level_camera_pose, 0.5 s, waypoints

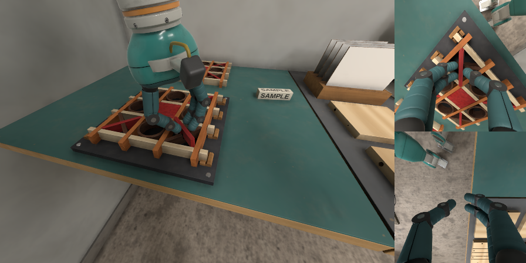R 212 121 1, 0 100 1, 19 -1 98, 15, tips 0 -17 145, 12 15 147, -12 16 146. L -27 161 203, 12 99 7, -87 14 -46, 9, tips 0 14 144, 12 -13 146, -12 -12 147. Base. Head 42 42. Camera 1041, 0 67 74, 100 0 0
R553530250500600501519499598015t500500500i500500500m500500500 L493540301512599507413514454009t500500500i500500500m500500500 B500500500 E500500

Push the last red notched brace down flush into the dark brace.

R553530250500600500519500598015 L490538300499600501412500453013t500502501i500498500m500497500 E499500
